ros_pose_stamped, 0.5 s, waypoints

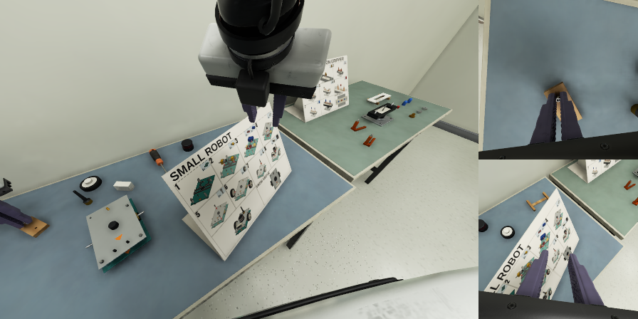R 416 -122 1203, 50 -29 -82, -51 -86 0, 36. L 490 605 880, 0 0 -100, 62 -78 1, 8. Base. Camera 149 -16 1371, 68 -14 -72, -20 -98 0
right_pose: {position: {x: 0.4158, y: -0.1224, z: 1.2028}, orientation: {x: 0.921, y: -0.250, z: 0.290, w: 0.076}}
right_gripper: {position: 0.0362}
left_pose: {position: {x: 0.4903, y: 0.6048, z: 0.8802}, orientation: {x: 0.944, y: 0.330, z: 0.000, w: 0.003}}
left_gripper: {position: 0.0081}
base: {forward: 0.0000, left: 0.0000, turn_left: 0.000}

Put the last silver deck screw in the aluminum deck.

left_pose: {position: {x: 0.4898, y: 0.6017, z: 0.9013}, orientation: {x: 0.942, y: 0.334, z: 0.000, w: 0.003}}
left_gripper: {position: 0.0000}
